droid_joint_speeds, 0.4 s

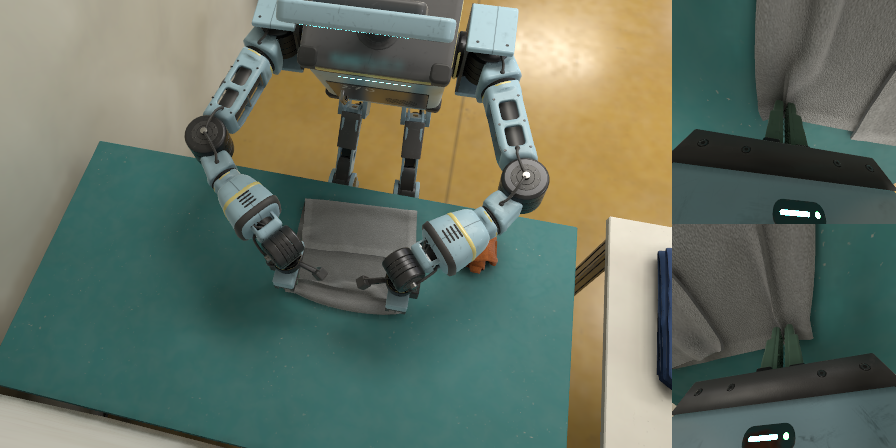R joints 113 21 -92 73 86 -85 -37, 598 -119 837, -1 0 -100, 100 -1 -1, 5. L joints 117 24 -97 74 90 -80 -39, 603 139 837, 1 -1 -100, -100 0 -1, 5. Torso joints 377. Base. Camera 997 128 2106, -40 -13 -91, -21 98 -4

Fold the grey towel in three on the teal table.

[0.00, 0.02, 0.00, 0.03, -0.01, 0.01, 0.00, 1.00, 0.00, 0.00, 0.00, 0.01, 0.00, 0.00, 0.01, 0.96, 0.000, 0.000, 0.000, 0.000]
